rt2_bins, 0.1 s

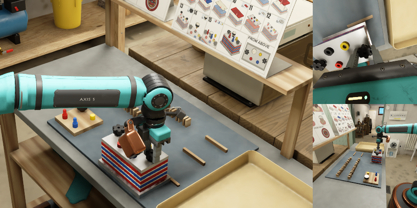R 545 -263 141, 0 0 -100, -17 -98 0, 36. Base. Camera -331 -1087 1146, 60 56 -56, 71 -71 5

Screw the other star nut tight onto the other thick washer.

0 128 128 128 127 128 147 143 128 128 128
